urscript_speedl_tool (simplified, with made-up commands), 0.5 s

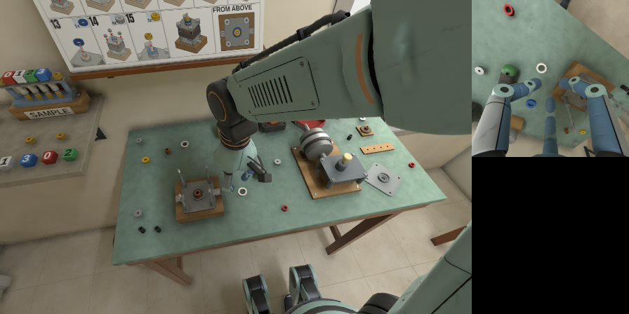R -4 479 279, -2 100 -1, -98 -2 -19, 34, tips 0 -25 147, 22 12 146, -22 12 147. Base. Camera 571, 0 81 59, 100 0 0

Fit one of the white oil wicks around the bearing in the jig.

speedl(in_tool([-0.001, -0.045, 0.089, 0.03, 0.00, 0.00]), a=5)
rq_move(193)
set_thumb([0.000, 0.000, 0.000])
set_index([0.000, 0.000, 0.000])
set_middle([0.000, 0.000, 0.000])
set_base([0.000, 0.000, 0.000])
